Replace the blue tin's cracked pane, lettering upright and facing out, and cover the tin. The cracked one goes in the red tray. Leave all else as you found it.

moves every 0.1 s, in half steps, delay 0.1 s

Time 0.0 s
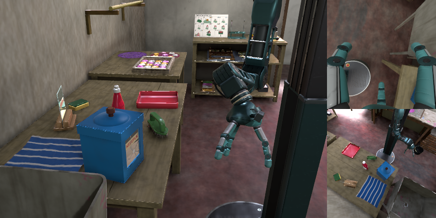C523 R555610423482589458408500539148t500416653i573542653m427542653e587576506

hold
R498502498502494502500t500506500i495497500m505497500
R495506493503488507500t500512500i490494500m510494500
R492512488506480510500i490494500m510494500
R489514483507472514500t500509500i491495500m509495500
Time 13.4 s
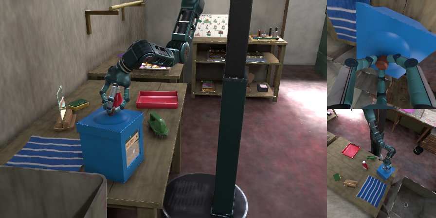C523 R452598489471593476584513447029t500480652i520512652m480512652e516561550

R500456500t500509496i485491493m515491493
R500460500t500510496i484491492m516491492
R500466500t500512495i482490491m518489491
R500480500t500513494i480489489m520488489
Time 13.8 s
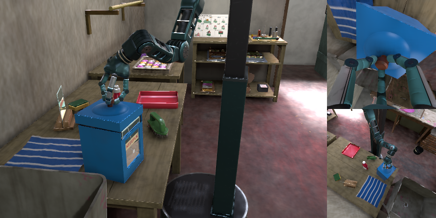C523 R452590489471593476584513447028t500480652i520512652m480512652e515560548

Rt500514493i479488488
Rt500514494m520488489
Rm520488489
hold
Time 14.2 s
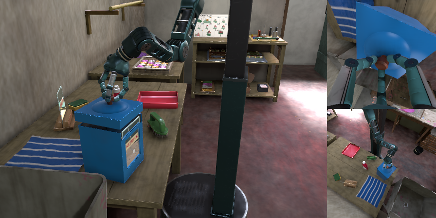C523 R452589489471593476584513447028t500480651i520512652m480512652e515559548

hold
R490494524502502500500
R478488550502506498500
R466482574502510498500
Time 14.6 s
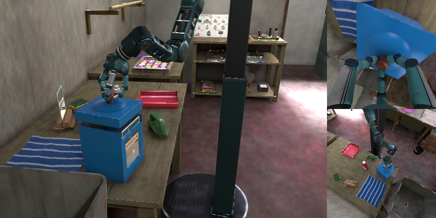C523 R450588492471593477584513447028t500480652i520512652m480512652e514560548

R458480590502510498500
R456478598502512498500
R456478600502512498500
R456478598502512498500
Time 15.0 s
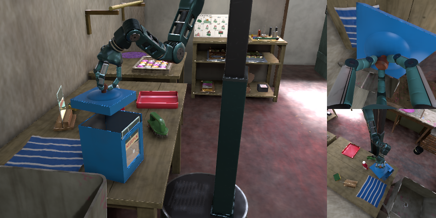C523 R440583514471594481578512439028t500480652i520512652m480512652e509563558

R458480598504512498500
R460482600504512498500
R460482602502512498500
R460482602502512498500
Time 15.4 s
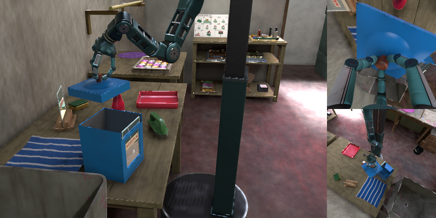C523 R432580533471595485574512434028t500480652i520512652m480512652e506564563

R460484600504512500500t500513494i478489488m520487489
R460488602504512500500
R462492602502512498500
R464494602502512500500
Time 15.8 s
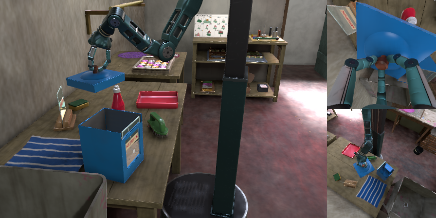C523 R424577555471595489568512428028t500480652i520512652m480512652e501564571

R466498604502514500500i478489488m520487489
R470508604502514500500i478489488m520487489
R472516602502514500500i478489488m520487489
R478534598502514500500i478489488m520487489
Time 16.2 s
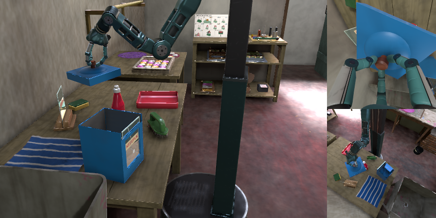C523 R416578577471595492561512421028t500480652i520512652m480512652e496564580

R482548592500514502500i478489488m520487489
R492568582500516502500i478489488m520487489
R500580568500516502500i478489488m520487489
R508590556500514502500i478489488m519487489
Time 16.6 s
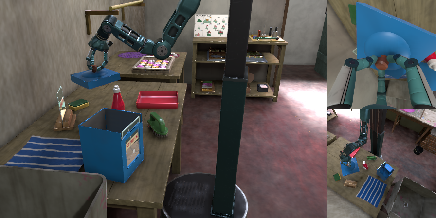C523 R413593598470595496550512415028t500480652i520512652m480512652e500567590

R512594550500512504500i477489488m519487489
R516598544500512504500i477489488m519487489
R516600538500512502500i477489488m519487489
R518602534500512502500i477489487m519487489
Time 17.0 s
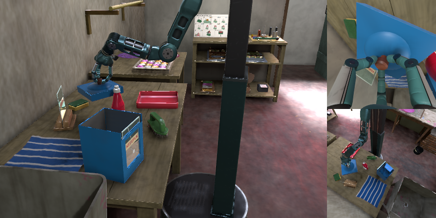C523 R415611607468595498543513411028t500480652i520512652m480512652e506570592

R518602530498512504500t499513494i477489487m519487489
R518602524498512504500t499513494i477489487m519487489
R514594520498510504500t499513494i477489487m519487489
R510576512498508502500t499513494i477489487m519487489
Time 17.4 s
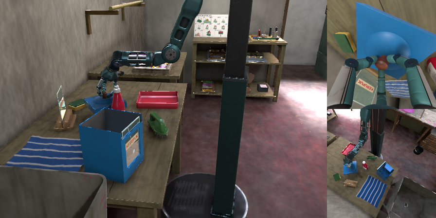C523 R419636613466594499535512407028t500480652i520512652m480512652e510571594

R506556506t500510496i482491492m515490493
R502538502t500503499i494497498m505496498
R502526500t500499500i501500500m499500500
R500512500t500499500
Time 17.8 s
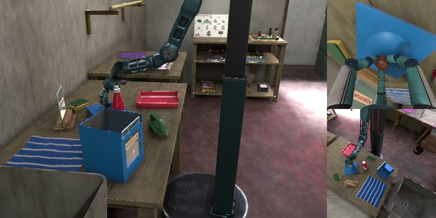C523 R420645614465594499533512406029t500479652i521512653m479512653e508570595

Rt500498500i501501500m499501500
Rt500498500i502501500m498501500
Rt500493500i505503500m496503500
Rt500489500i509505500m492505499
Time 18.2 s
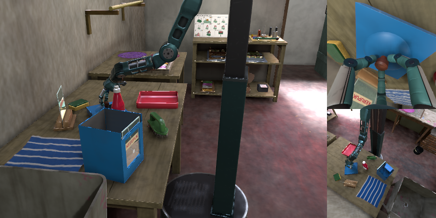C523 R420646614465594500533512406035t500476652i523513652m477513653e507570595

Rt500490500i507504500
Ri505503500m495503500
Ri504502500
R500492500
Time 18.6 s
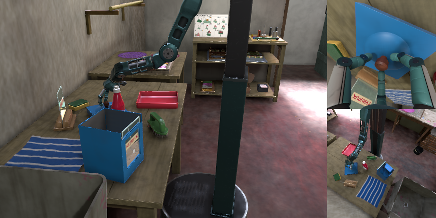C523 R420646614465594500533512406051t500466652i529517652m470517652e507570595

R500468500i503502501
R498440496t500504501i497498501m504498500
R496420484500494500500t500509500i491495500m509495500
R492410468500488500500t500512500i489494500m511494500
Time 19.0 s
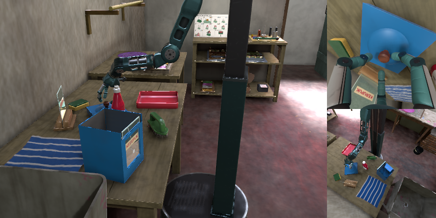C523 R419635613465594499534512407047t500469653i528516653m473516653e511571594

R488410450500486498500t500502499i497498499m502499499
R486414438500484498500t500506498i492496497m508496497
R484418428500484498500t500503500i497498500m503498500
R488424424500484498500t500504500i495497499m505497499
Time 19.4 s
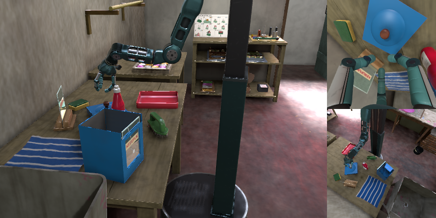C523 R417616600466594496545512411029t500477651i520511651m481511651e510571591

R490426420498482498500t500508497i490494496m510494496
R494430416498482498500t500500501i499499501m500500501
R498436412498482498500t500503499i496498499m504498499
R504442410498482500500t500496502i505503503m495503503
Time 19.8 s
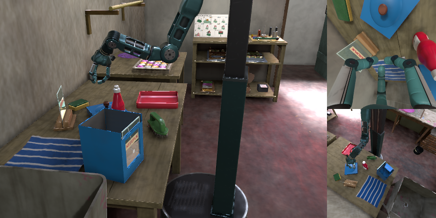C523 R416601582468594491556511418021t500480651i516509651m484509651e505569585

R514450406496484500500t500498501i503502501
R524460402496484498500
R532472402496482498500i501501501
R540482402496482500500
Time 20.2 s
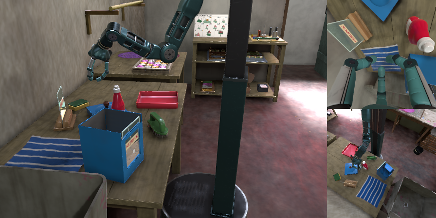C523 R419593564470594486564509424026t500479652i518511652m482511652e504568580

R546492402496482500500
R550498404496484498500
R552504406496484498500
R554506408496484498500
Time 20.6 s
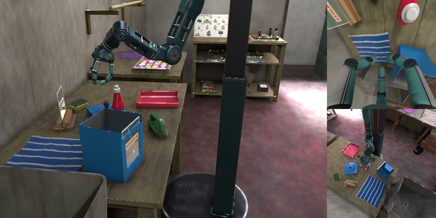C523 R430591543472594480573507433027t500478652i518511653m481511652e508568574

R558510408496484498500
R558512408494484500500
R560514410494482500500
R560514412494482498500
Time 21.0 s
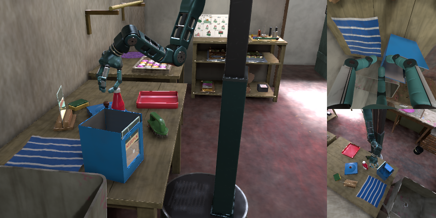C523 R442594523475593474581505442027t500478652i518511653m481511652e514569569

R560516412494484498500
R560516412494484500500
R562520412494484500500
R562522414494484498500
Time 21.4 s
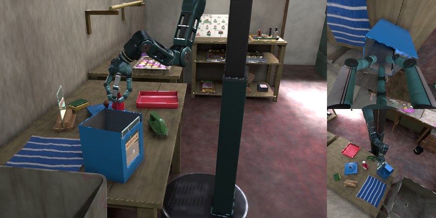C523 R457598501480592467588503453027t500478652i518511653m481511652e520569562

R562524416494484498500
R556524424494486500500
R546520440494488500500
R532514458496490498500
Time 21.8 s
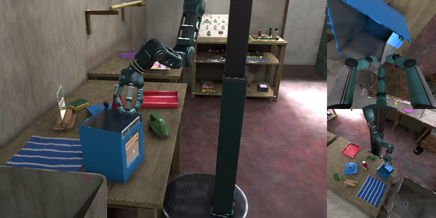C523 R468602486483591463592501462027t500478652i518511653m481511652e522568558

R516508480
R506504494
hold
hold
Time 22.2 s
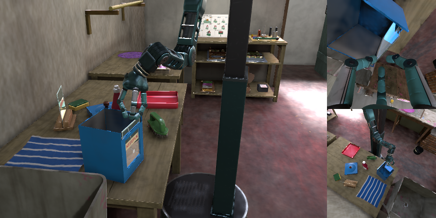C523 R472604482485591461594500465027t500478652i518511653m481511652e524567556

R500514500t500502500i498499500m501499500
R500530500498500502500t500505500i496498500m504498500
R500534502
R500532502t500503499i495497498m505497498
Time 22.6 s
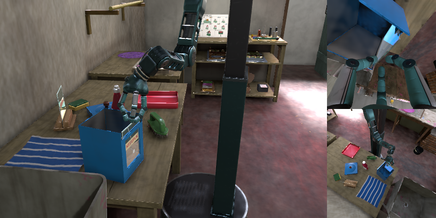C523 R472608482485591460594500465022t500481652i516509653m483510653e524567557

R500528500t500511495i485491492m515491492
R500524500t500504500i496498500m504498500
R500514500
Rt500494503i502501504m493504504
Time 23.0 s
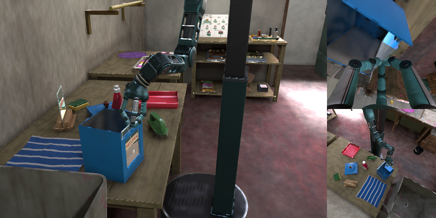C523 R472613482485590460594500465005t500488651i508505650m491505650e525568558

Ri498499502
Rt500496500i496498500
Ri495497500
Rt500504498i495497497m504497498
Rt500515494i484491489m517490490
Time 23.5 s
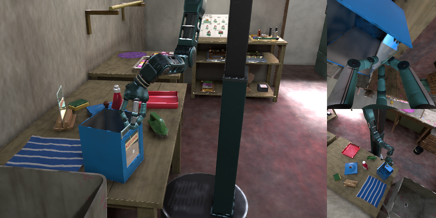C523 R472614482485590460594500465013t500482652i508505653m485508653e525568558

Rt500523488i474485478m528484481
R498498500t500523486i471483474m528484478
R498480500i472484475m523486481
R498456500m523487481
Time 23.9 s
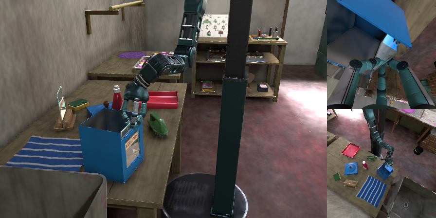C523 R472614482485590460594500465000t500489650i505503651m494503648e525568558

R500434500
R500424500
R500420500
R500420500
